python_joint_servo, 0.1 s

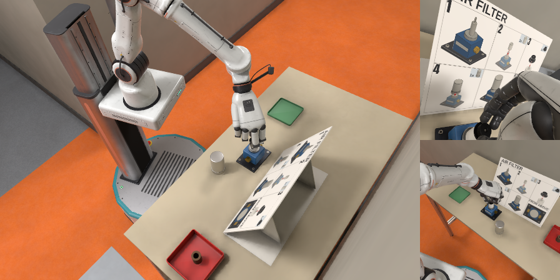R joints -2 12 117 -63 48 81, 603 -86 135, -1 0 -100, 55 -83 0, 20, tips 21 46 176, 33 87 177, 9 88 178, -14 57 87, -30 57 78. Torso joints 546. Base. Camera 809 -790 1103, -29 53 -80, 92 38 -9
arm.servo_j([-0.028, 0.203, 2.050, -1.097, 0.842, 1.419])
arm.gripper.move(0.020)
arm.move_thumb(0.021, 0.046, 0.176)
arm.move_index(0.033, 0.087, 0.177)
arm.move_middle(0.009, 0.088, 0.178)
arm.move_ring(-0.014, 0.057, 0.087)
arm.move_little(-0.030, 0.057, 0.078)
torso.move(0.546)
base.move(0.000, 0.000, 0.000)

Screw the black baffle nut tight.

arm.servo_j([-0.084, 0.338, 1.866, -1.107, 1.232, 1.592])
arm.gripper.move(0.005)
arm.move_thumb(0.022, 0.054, 0.174)
arm.move_index(0.033, 0.085, 0.176)
arm.move_middle(0.009, 0.084, 0.176)
arm.move_ring(-0.014, 0.058, 0.083)
arm.move_little(-0.030, 0.058, 0.075)
